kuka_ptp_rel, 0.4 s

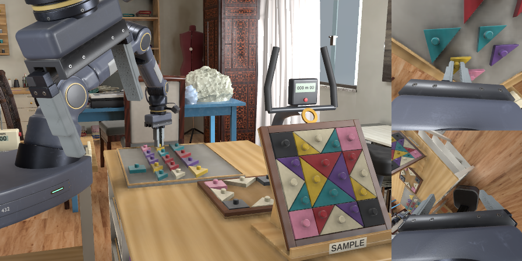R joints 6 43 9 41 -3 96 -3, 603 -236 1125, 0 39 -92, 4 -92 -39, 110. L joints 85 42 -21 67 21 54 -117, 6 741 834, 0 0 -100, -16 -99 0, 14. Torso joints 531. Base. Camera 919 -591 1197, -48 86 -19, 87 49 -1

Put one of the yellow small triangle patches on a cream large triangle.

R: PTP_REL {A1 0.00, A2 0.03, A3 0.00, A4 -0.05, A5 0.00, A6 0.02, A7 0.00}
L: PTP_REL {A1 -1.89, A2 -4.20, A3 -1.41, A4 1.14, A5 -1.21, A6 3.13, A7 3.75}
L: GRIP(11.3)
